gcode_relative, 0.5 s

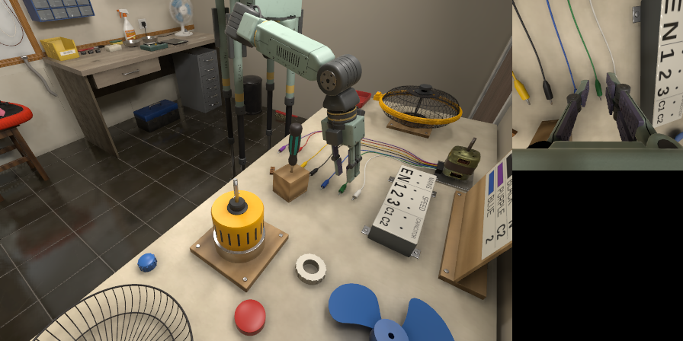R 865 -105 52, 16 18 -97, 91 35 22, 28. Base. Camera 1274 -515 463, -74 29 -61, 37 93 -1

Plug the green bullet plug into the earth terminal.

G91 G1 X9.9 Y-0.7 Z-9.1 A-12.6 B6.1 C7.5 S28.3
